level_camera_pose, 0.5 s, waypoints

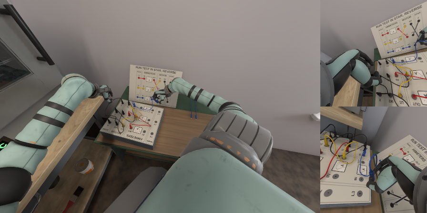R 4 531 499, -20 95 -25, -76 1 65, 2, tips 15 28 90, 15 47 91, 6 37 53. L -231 410 401, 30 95 7, 25 0 -97, 11, tips 14 -22 90, 14 -57 92, 6 -36 62. Base. Head -46 46. Camera 698, 4 75 66, 100 -5 0
R501633375480595475424501565002t500500500i500500500m500500500 L442603350530595507525500403011t500500500i500500500m500500500 B500500500 E500500

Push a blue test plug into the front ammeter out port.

R478635378451565442423500564000t501510495i502490495m500501499 L442602350530595507524500403011
